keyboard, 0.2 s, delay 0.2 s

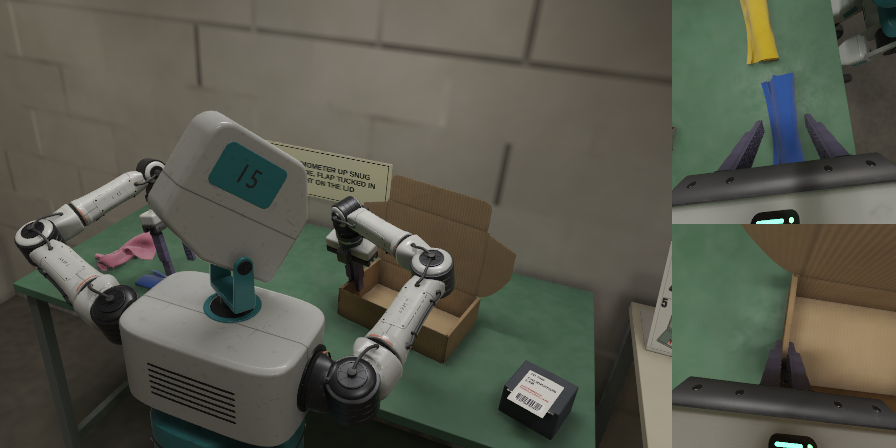R 99 844 1250, 16 96 22, 81 0 -58, 9. L -373 801 1253, 22 97 -10, -42 0 -91, 75. Camera 901, 2 47 88, 100 -5 0

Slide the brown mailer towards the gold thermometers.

R> z23
